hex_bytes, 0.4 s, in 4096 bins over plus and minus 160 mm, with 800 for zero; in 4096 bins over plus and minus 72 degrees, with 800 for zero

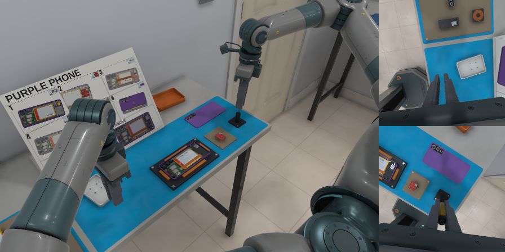R 185 609 822, -4 100 -4, 40 5 92, 14. L -184 606 421, 0 100 0, -69 0 72, 13. Base. Camera 1545, 0 66 75, 100 0 0

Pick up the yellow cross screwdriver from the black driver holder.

8008036D9800800800FFB800800800800800800E5F800800800
